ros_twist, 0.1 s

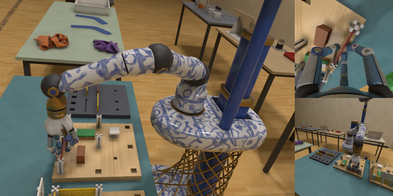R 593 236 50, -5 -1 -100, 100 -8 -5, 17, tips 0 -20 146, 14 8 146, -12 8 144. Base. Camera 497 920 692, -22 -83 -51, -98 17 15

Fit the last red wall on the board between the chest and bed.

twist: {linear: {x: -0.010, y: -0.034, z: 0.080}, angular: {x: 0.00, y: 0.00, z: 0.00}}
gripper: {position: 0.035}
thumb: {thumb_x: 0.000, thumb_y: 0.000, thumb_z: 0.000}
index: {index_x: 0.000, index_y: 0.000, index_z: 0.000}
middle: {middle_x: 0.000, middle_y: 0.000, middle_z: 0.000}
cmd_vel: {linear: {x: 0.000, y: 0.000}, angular: {z: 0.00}}
